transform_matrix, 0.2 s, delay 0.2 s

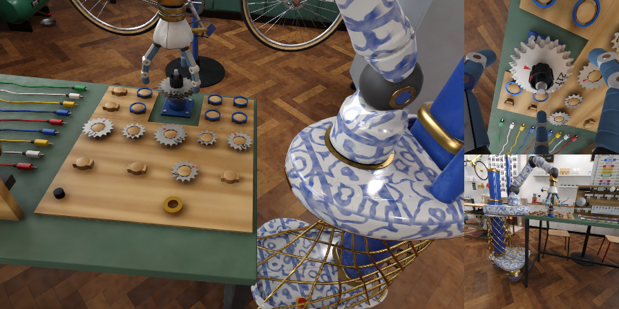R 478 -231 964, 1 0 -100, 32 95 0, 130, tips 0 -71 147, 64 36 147, -64 37 147. Base. Camera 460 484 1401, -15 -69 -71, -99 13 8
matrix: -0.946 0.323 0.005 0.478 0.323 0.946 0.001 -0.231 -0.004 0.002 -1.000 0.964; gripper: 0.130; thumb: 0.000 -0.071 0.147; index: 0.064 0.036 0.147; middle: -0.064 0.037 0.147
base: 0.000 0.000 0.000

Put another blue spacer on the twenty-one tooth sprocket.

matrix: -0.646 0.763 0.005 0.498 0.763 0.646 0.004 -0.242 0.000 0.006 -1.000 0.995; gripper: 0.102; thumb: 0.000 -0.062 0.147; index: 0.048 0.028 0.147; middle: -0.050 0.029 0.147
